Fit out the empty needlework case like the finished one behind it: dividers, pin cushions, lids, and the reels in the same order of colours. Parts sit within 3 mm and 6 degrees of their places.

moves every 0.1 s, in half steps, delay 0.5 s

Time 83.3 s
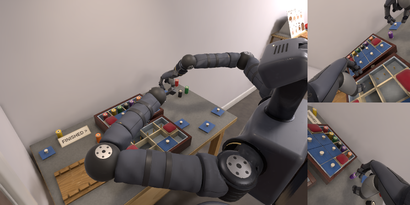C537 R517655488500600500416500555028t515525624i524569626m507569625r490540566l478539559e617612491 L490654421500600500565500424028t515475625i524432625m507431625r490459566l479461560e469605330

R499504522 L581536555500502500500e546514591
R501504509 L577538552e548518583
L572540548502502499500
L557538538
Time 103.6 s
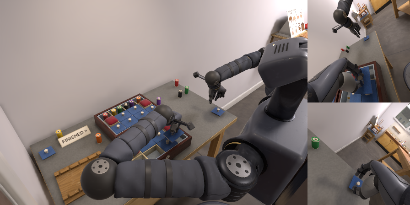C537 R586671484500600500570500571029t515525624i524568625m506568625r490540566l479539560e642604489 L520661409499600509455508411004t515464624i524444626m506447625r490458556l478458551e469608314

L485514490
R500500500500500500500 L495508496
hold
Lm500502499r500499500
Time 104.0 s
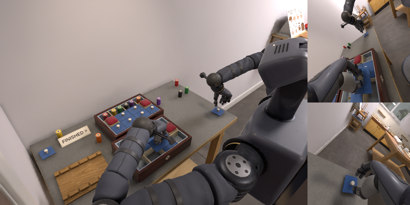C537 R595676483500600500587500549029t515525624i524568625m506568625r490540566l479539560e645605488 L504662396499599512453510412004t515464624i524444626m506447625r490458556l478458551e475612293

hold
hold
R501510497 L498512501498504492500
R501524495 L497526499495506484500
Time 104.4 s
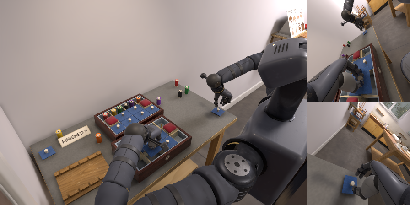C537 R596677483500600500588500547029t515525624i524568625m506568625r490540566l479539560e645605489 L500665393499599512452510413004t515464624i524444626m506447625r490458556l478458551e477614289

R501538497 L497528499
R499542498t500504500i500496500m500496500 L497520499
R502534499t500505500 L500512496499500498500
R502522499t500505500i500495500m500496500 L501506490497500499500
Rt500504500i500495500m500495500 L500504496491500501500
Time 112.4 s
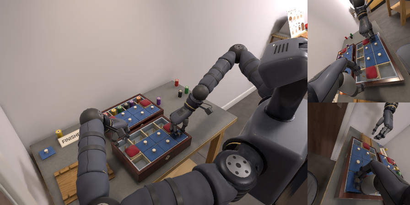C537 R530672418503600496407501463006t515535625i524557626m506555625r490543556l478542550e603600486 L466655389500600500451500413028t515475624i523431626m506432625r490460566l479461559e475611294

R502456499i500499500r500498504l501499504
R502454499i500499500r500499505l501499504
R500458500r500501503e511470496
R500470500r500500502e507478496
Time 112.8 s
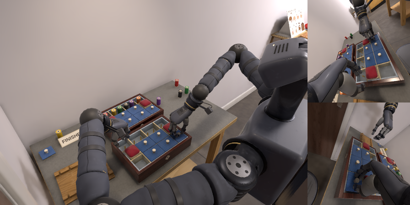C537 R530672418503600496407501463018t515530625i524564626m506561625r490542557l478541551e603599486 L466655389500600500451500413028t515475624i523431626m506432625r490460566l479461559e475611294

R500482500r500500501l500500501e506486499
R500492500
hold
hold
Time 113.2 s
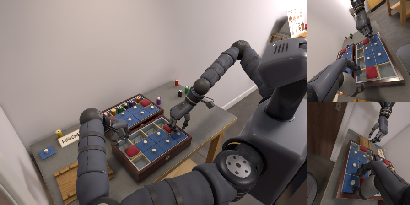C537 R530663418503600496407501463029t515525624i523569625m506569625r490540564l479539558e605594485 L466655389500600500451500413028t515475624i523431626m506432625r490460566l479461559e475611294

R500500500 B504500497
B517500487
B532499475
R493504509497500499500 B541499466
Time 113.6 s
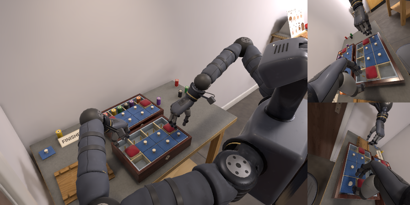C537 R530658418503600496407501464029t515525624i523569625m506569625r490540566l479539559e606591485 L466655389500600500451500413028t515475624i523431626m506432625r490460566l479461559e475611294

L494506513 B540499467
L501500504500502500500 B530499475
B515499487
L508492484
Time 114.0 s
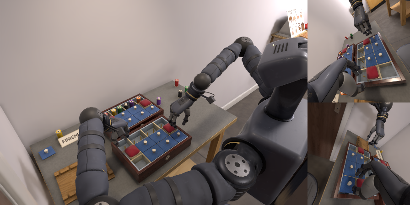C537 R529658420502600496407501464029t515525624i523569625m506569625r490540566l478539560e606591487 L465654391500600500450500413028t515475624i523431626m506432625r490460566l479461559e472611298

L508494484
L504496492501498502500
hold
hold
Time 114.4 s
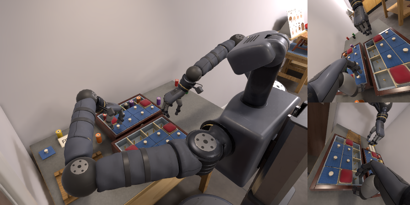C537 R522659439503600495404501472029t515525624i523569625m506569625r490540566l478539560e606591497 L457655415501600499443500418028t515475624i523431626m506432625r490460566l479461559e456611321

hold
hold
hold
hold
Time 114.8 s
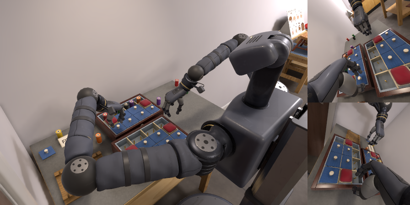C537 R523658439502600495404501473029t515525624i523569625m506569625r490540566l478539560e606591498 L457654416500600500442500419028t515475624i523431626m506432625r490460566l479461559e455611322

L487498499500494500500 B500500500
L472496496500486500500
L450500489500474500500
L427508484500464500500
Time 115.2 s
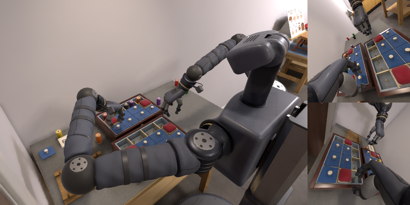C537 R523658440502600495404501473029t515525624i523569625m506569625r490540566l478539560e606591498 L457655417500600500442500418028t515475624i523431626m506432625r490460566l479461559e455611322

L408516483500456500500
L400520482500450500500
L397522481500448500500
L399522480501448502500e502496496
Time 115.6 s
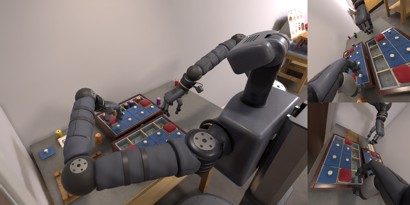C537 R522658440502600495404501473029t515525624i523569625m506569625r490540566l478539560e606591498 L454654416500600500446500416028t515475624i523431626m506432625r490460566l479461559e455611321

L400524482500450503500e498498504
L398524483500450503500e497500510
L398526483500448500500
L398526483501448502500
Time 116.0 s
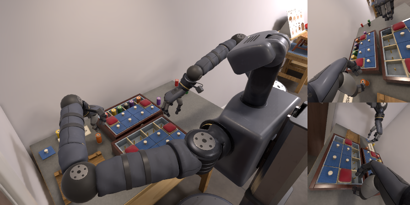C537 R522658440502600495404501473029t515525624i523569625m506569625r490540566l478539560e606591498 L435657413501600500476500403028t515475624i523431626m506432625r490460566l479461559e456612317

L400528482500450503500
L403530482500450503500
L408528486501454502500
L419528487500458500500
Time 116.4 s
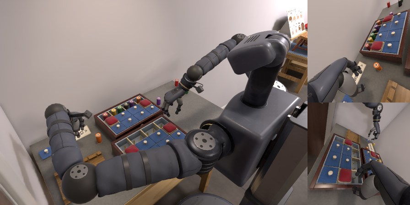C537 R523658440502600495404501473029t515525624i523569625m506569625r490540566l478539560e606591498 L413663408500600500514500401028t515475624i523431626m506432625r490460566l479461559e456612318

L433524490498466501500
L450520492500474503500
L466514495500484503500
L482510499498490501500
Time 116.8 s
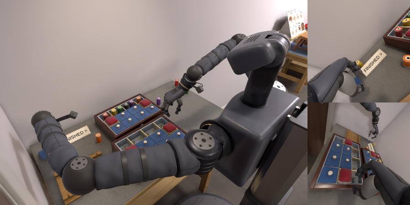C537 R523658440502600495404501473029t515525624i523569625m506569625r490540566l478539560e606591498 L390669404500600500551500414028t515475624i523431626m506432625r490460566l479461559e454614324

L493506500
hold
hold
hold
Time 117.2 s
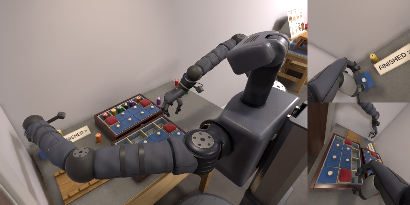C537 R522658440502600495404501473029t515525624i523569625m506569625r490540566l478539560e606591498 L375674402501600500572500430028t515475624i523431626m506432625r490460566l479461559e452616333

hold
L498512501e500498503
L498526501
L498540501
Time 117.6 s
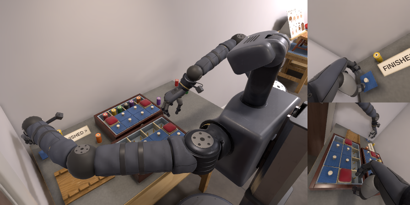C537 R523658440502600495404501473029t515525624i523569625m506569625r490540566l478539560e606591498 L373676401500600499575499433028t515475624i523431626m506432625r490460566l479461559e452616336

L498546501503500500500t500496500i500505500m500503500
L501538502t500495500m500504500
L500524500500500500500i500506500m500504500
L500510500t500496500i500506500m500504500
Lt500496500i500506500m500504500
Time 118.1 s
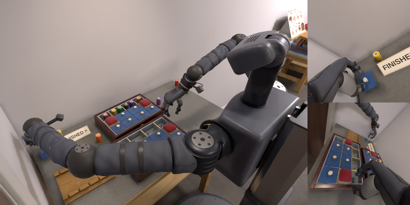C537 R523658440502600495404501473029t515525624i523569625m506569625r490540566l478539560e606591498 L373679401500600499575500433028t515475624i523431626m506432625r490460566l479461559e452617337

Lt500496500i500506499m500504500
Lt500496500i500506499m500504500
Lt500496500i500505500m500504500
Lt500497500i500499500m500504500
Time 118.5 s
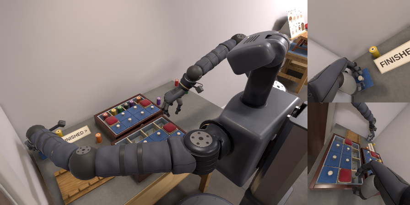C537 R522658440502600495404501473029t515525624i523569625m506569625r490540566l478539560e606591498 L372686401500600500575500433021t515471624i523436626m506435625r490460566l479461559e452621338

Lt500501500m500504501
Lm500504500
R501500502t500496500i500505500m500504500 L500500500t500501500m500505500
R503502510500504500500 L502486499t500495499i500502500m500501499
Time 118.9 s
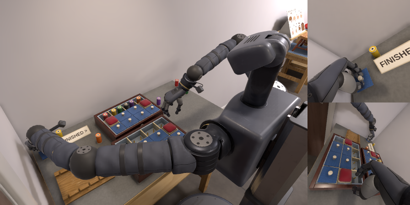C537 R523658440502600495404501473029t515525624i523569625m506569625r490540566l478539560e606591498 L372687401500600500575500433010t515467624i524443625m506441625r490460566l479461559e452621338

R506502525500508500500 L506470498500502500500t501490497i499504499m500502498r500499498l500500498
R514504549500516500500i500501500 L525448497501510502500t501489497r500500497
R520506572501524502500 L550434493503520500500t501492498i499505498r500500497l501500497
R524510587503528500500 L574434486502530499500t500492498i499506498m500502499r500500497e518472423
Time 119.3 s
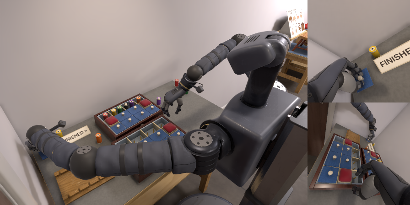C537 R523658440502600495404501473029t515525624i523569625m506569625r490540566l478539560e606591498 L372687401500600500575500433008t515467625i524442625m506445626r490460566l479461559e452621338

R526510593503530500500 L590442481502538499500t500492498i499507498r500500497l501499497e523478416
R524510597503532500500 L597454481503540498500t501490497i499507498m500503499r500500497
R524510597503532500500 L600462481505542496500r500500497l500500498
R525512598503532500500e551510495 L603466482505544496500t501489497i498508497r500500497l500500498
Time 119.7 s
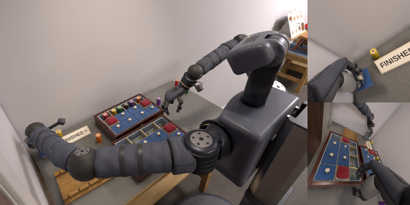C537 R524659446502600495402501480037t515521624i523574625m506573625r490540566l478539560e611592499 L375681401500600500572500431004t515464624i524442626m506447624r490460564l479461558e452618334

R525512598503532500500 L606470482503544498500l500500498
R524510597502532499500 L607474481502544496500
R524512597502532499500 L606476482502544496500t502489497r499499498l500499499
R525514598504532499500 L606480482504544495500
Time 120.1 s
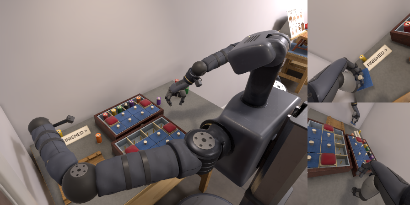C537 R529661466500600496400500502037t515521624i523574625m506573625r490540566l478539560e625596500 L393668398500600502553502415004t515463624i524442626m507447624r491460561l479460555e457614316

R525514596504530499500 L607484481502546493500
R522514588502528499500 L607486481501546494500r500498499l500499499
R519514580502526499500e504502499 L607490481502546496500
R516514565503522500500 L607494481501546494500
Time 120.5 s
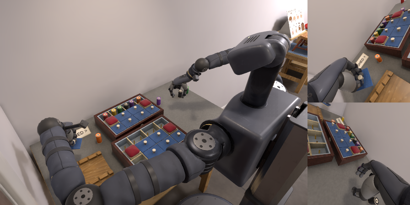C537 R534664487499600497404500527037t515521624i523574625m506573625r490540566l478539560e635599499 L416661393502600504523504403003t515463624i524443625m507447624r491460558l479460552e463615303

R511510549503516500500 L607494481501546494500
R508510531502510499500 L607500481501546494500
R504508519502506499500 L607506481501544494500
L601512483501542494500
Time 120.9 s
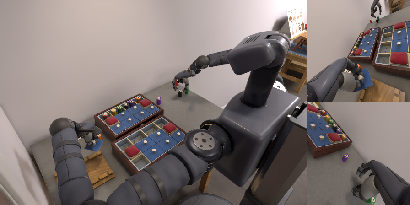C537 R539666506500600499411500546037t515521624i523574625m506573625r490540566l478539560e640602498 L436658390506600505493505400003t515463624i524442626m507447624r490459557l479459552e469616295

L590518484501538494500
R500500500 L571526488499530496500
R500500500 L550532493499520496500
L528530497499512496500
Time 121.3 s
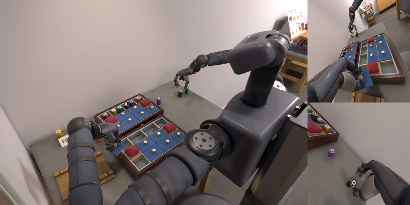C537 R542669520500600500419500559037t515521624i523574625m506573625r490540566l478539560e641603498 L463656385510599503457507410003t515463624i524442626m507447625r490458556l478458551e473616290

L510522497
L503512498500502500500
hold
Li498509497m499502500
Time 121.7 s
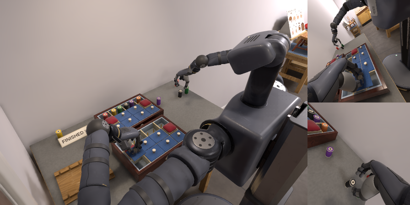C537 R543670521500600500420500560037t515521624i523574625m506573625r490540566l478539560e641603499 L482660381513599500434508425003t515463624i524442626m507447625r490458556l478458551e474616289

hold
hold
R500510503500502500500 L497510500495492496500
R498524504 L496522501492486493500
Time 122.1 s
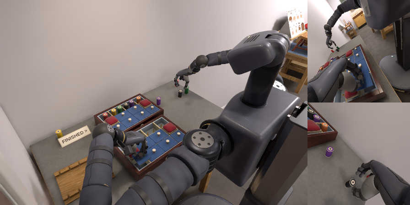C537 R542670521500600500420500560037t515521624i523574625m506573625r490540566l478539560e641603499 L486665381514599499430509429003t515463624i524442626m507447625r490458556l478458551e473616289

R498536504 L497524500
R500542503t500504500i500496500m500496500 L497520500497498500500
R501534502i500495500m500495500 L494512499
R503522500t500504500i500495500m500495500 L493506500500500503500
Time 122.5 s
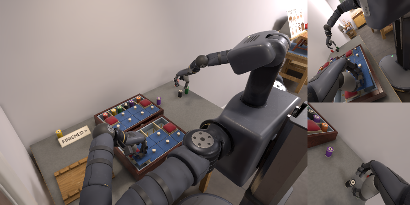C537 R543670521500600500420500560037t515521624i523574625m506573625r490540566l478539560e641603499 L486665381514599499430509429003t515463624i524442626m506447625r490458556l478458551e473616289

R500510500t500504500i500495500m500495500 L498504501503500510500
Ri500495500m500495500 L506506501503500518500
Rt500503500i500495500m500495500e501500502 L509506499501500519500e510508490
Rt500503500i500495500m500495500 L509506499501500514500
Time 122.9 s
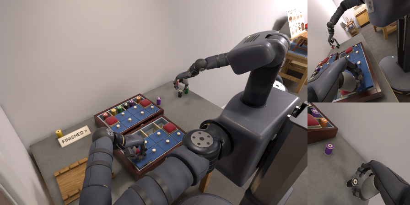C537 R542677521500600500420500560036t515522624i523573625m506572625r490540566l478539560e639606499 L485670381517598496435508425003t515463624i524442626m506447625r490458556l478458551e473616290

Rt500499500i500495500m500495500
Rt500502500i500499500m500499500 L502502499501500502500
Rt501507499i500498499m500499499r500500499l500501499 Li498510496m500500499
Rt501513497i499497498m500498498r500500497l501500497
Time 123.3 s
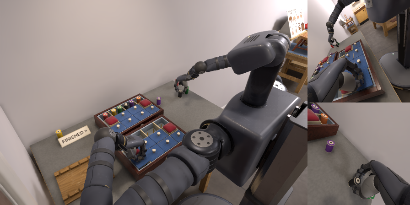C537 R542680522500600500420500560025t515526624i523567625m506566625r490540566l478539560e638607500 L485671381512599497434505425003t515463624i524442626m506448625r490458556l478458551e474616289

Ri499495498m500496497l501501497
Rt501512497i499493498m500493498r500500497
Rr500500497l501501497 Lt503492497i498508497m501501500
Lt503494498i499507498
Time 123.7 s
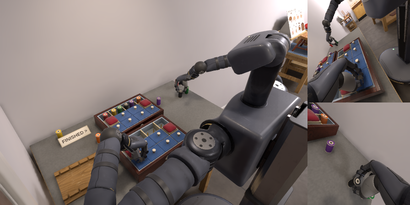C537 R542680522500600500420500560021t515525625i524562626m506561626r490540566l478539560e638607500 L486672381504600497434500425003t515463624i524442626m506448625r490458556l478458551e475617288

R502498499r500500497l500500498 Lt502495498i499505498m500501500
R502486499r500501497l500500498 L500498500500498500500t500498500i500502500m499500500
R496470495 Lt499500500i500499500m499499500
R488450477498498501500r500501498l500501498e498474497 Lt499501500i500498500m500497500
